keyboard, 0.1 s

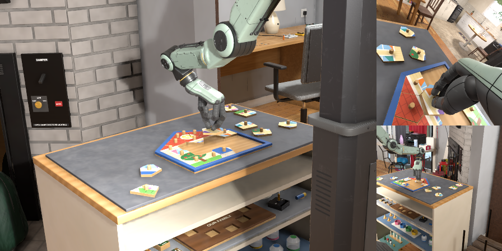R 56 542 1659, 0 100 1, 93 1 -38, 2, tips 19 45 149, 31 66 151, 8 67 150, -13 49 76. Base. Camera 615, -1 31 95, 100 5 0

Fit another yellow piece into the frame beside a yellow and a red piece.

> d1 f4 s2 e1 x2
